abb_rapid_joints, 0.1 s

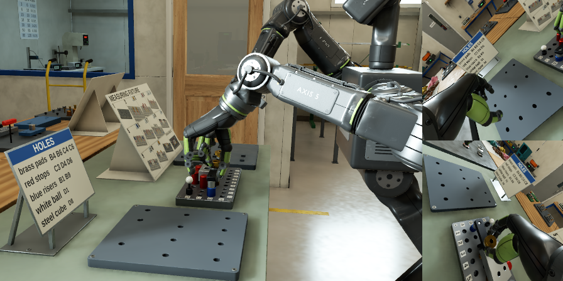R joints 140 -6 -145 107 81 -8 80, 449 65 84, -1 0 -100, 75 66 0, 23, tips 15 27 124, 24 65 126, 6 66 125, -10 43 56, -22 42 51. L joints 82 89 -65 117 85 -70 20, 423 386 156, 0 0 -100, -99 17 0, 28, tips 15 -17 124, 15 -77 125, 6 -43 75, -10 -40 66, -22 -39 60. Torso joints 408. Base. Camera 296 1172 399, 14 -96 -22, -99 -15 2
T_ROB_R: MoveAbsJ [139.5,-6.1,-145.0,107.2,81.4,-8.3,80.3], vmax, fine, tool0;
T_ROB_R: g_MoveTo 23.0;
T_ROB_R: Set_thumb [14.8,27.4,123.9];
T_ROB_R: Set_index [24.2,64.8,125.5];
T_ROB_R: Set_middle [6.0,66.0,124.9];
T_ROB_R: Set_ring [-9.8,42.8,55.7];
T_ROB_R: Set_little [-22.0,41.6,51.0];
T_ROB_L: MoveAbsJ [82.1,88.8,-65.0,117.3,85.2,-70.4,20.1], vmax, fine, tool0;
T_ROB_L: g_MoveTo 28.2;
T_ROB_L: Set_thumb [15.1,-17.0,124.4];
T_ROB_L: Set_index [15.4,-76.9,125.2];
T_ROB_L: Set_middle [6.2,-43.4,74.5];
T_ROB_L: Set_ring [-9.6,-40.3,65.7];
T_ROB_L: Set_little [-21.6,-39.3,59.5];
Set_torso [407.8];
Set_base [0.0,0.0,0.0];

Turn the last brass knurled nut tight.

T_ROB_R: MoveAbsJ [138.1,-4.4,-141.8,107.7,79.0,-14.9,85.1], vmax, fine, tool0;
T_ROB_R: g_MoveTo 7.9;
T_ROB_R: Set_thumb [18.8,51.4,115.9];
T_ROB_R: Set_index [21.2,49.8,120.5];
T_ROB_R: Set_middle [6.0,55.0,120.9];
T_ROB_R: Set_ring [-10.8,42.5,55.7];
T_ROB_R: Set_little [-21.3,40.8,51.3];
T_ROB_L: MoveAbsJ [82.1,88.9,-65.0,117.3,85.3,-70.4,20.0], vmax, fine, tool0;
T_ROB_L: Set_thumb [15.1,-16.6,124.3];
T_ROB_L: Set_index [15.5,-77.8,124.8];
T_ROB_L: Set_middle [6.2,-43.4,74.6];
T_ROB_L: Set_ring [-9.7,-40.2,65.7];
T_ROB_L: Set_little [-21.4,-39.4,59.5];
Set_base [0.0,-0.1,0.0];
